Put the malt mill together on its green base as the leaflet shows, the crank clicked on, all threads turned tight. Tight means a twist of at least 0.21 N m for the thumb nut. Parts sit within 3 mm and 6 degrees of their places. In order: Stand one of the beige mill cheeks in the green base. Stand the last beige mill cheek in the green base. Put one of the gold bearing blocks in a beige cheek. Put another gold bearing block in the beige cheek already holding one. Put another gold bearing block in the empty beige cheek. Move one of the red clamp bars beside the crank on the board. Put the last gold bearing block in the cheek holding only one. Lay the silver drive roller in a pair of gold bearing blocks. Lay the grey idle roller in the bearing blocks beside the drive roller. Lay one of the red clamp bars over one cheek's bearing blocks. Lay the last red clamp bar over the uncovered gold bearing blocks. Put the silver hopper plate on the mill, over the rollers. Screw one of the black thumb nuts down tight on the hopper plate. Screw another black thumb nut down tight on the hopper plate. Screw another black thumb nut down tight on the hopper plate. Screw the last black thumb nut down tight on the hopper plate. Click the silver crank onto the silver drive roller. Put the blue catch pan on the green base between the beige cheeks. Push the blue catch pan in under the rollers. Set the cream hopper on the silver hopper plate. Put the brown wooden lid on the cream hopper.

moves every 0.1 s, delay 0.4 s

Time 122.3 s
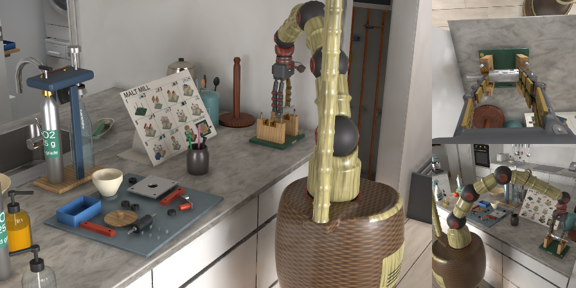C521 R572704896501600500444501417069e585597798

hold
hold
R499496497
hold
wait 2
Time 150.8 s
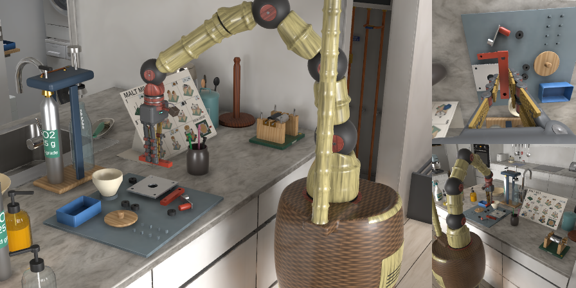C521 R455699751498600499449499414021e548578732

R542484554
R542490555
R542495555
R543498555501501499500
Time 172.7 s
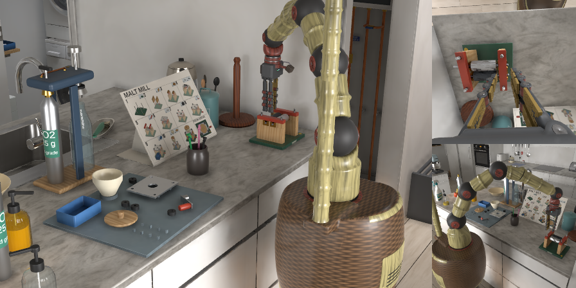C521 R559698886500600500443500418032e581590790

R454496451499518500540
R455496450499519501540
R455496450499520501540
R454496450499521501540
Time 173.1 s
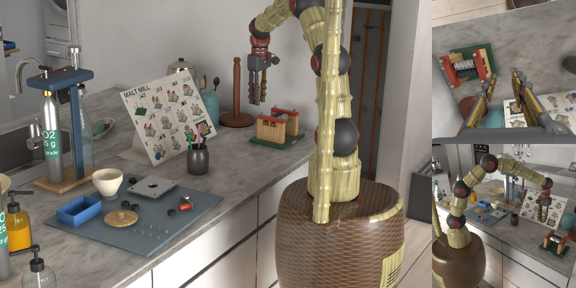C521 R543688869500600501431501428040e576581776

R453496450499522500540
R454496450499522500540
R454496450500522501537
R454497450500522501500
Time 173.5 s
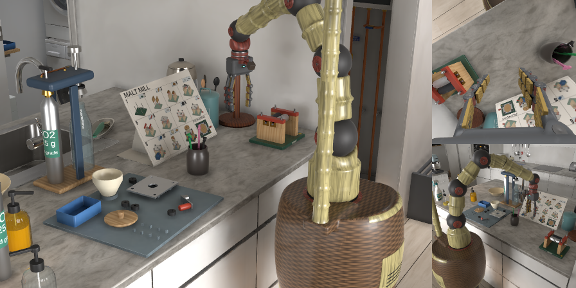C521 R524687848500600501414500449074e571576764

R454496451499522501500
R454497451499522501500
R454497451499521501500
R455498451499520501500
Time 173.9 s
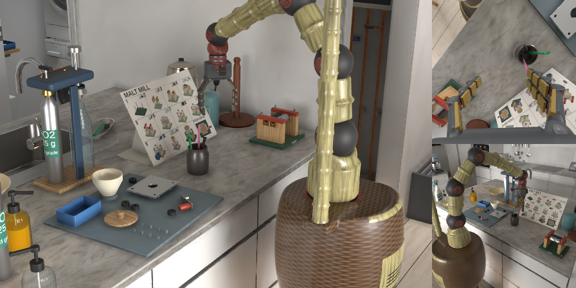C521 R504686827501600501402501480109e567574754

R455498452499519501500
R455503452499517501500
R456511453499516501500
R459523456499514501500
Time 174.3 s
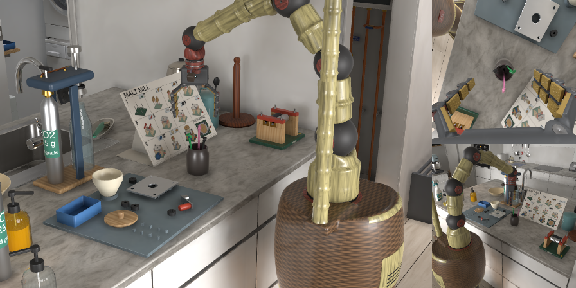C521 R484685806501600501401501512129e561574747

R463535461499511501500
R470545468499508502500
R479553477499505502500
R489554486500503501500
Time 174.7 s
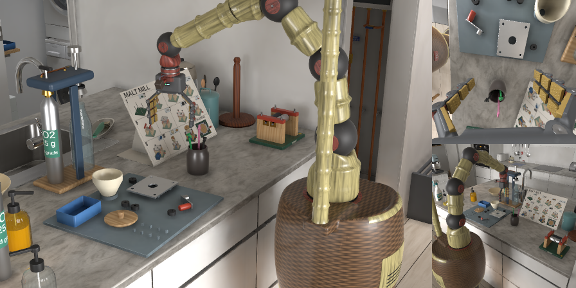C521 R467686788501600501406500535129e551576742

R496551495500501501500
R500544499
R502536501
R502527500
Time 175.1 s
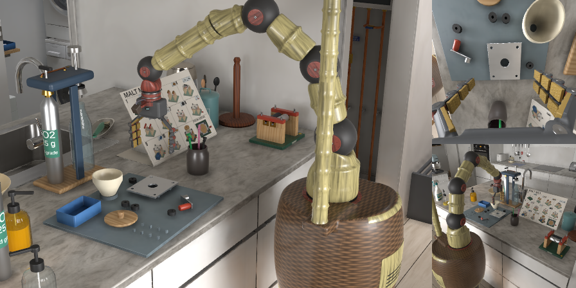C521 R451705771500600501413500549129e538584741

R501518500
R501510500
hold
hold
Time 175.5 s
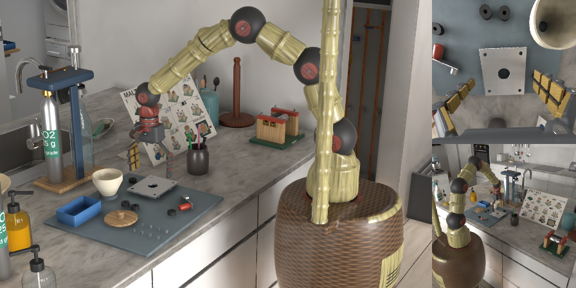C521 R450723769500600501413500550129e530592742

hold
R502499500
hold
R503499501
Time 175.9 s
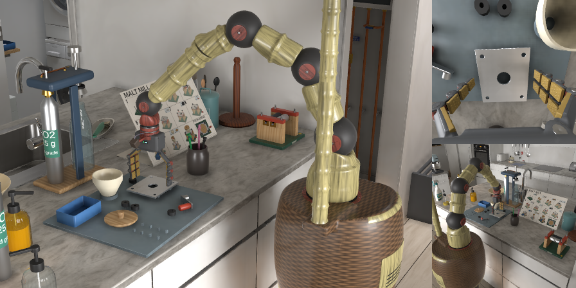C521 R449730769500600501413500550129e528595743

hold
hold
R502498501
hold
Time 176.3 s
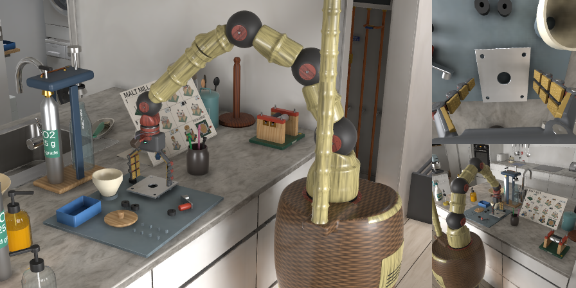C521 R450730769500600501413500550129e528595743

hold
R501505501
R502512501
R503515501
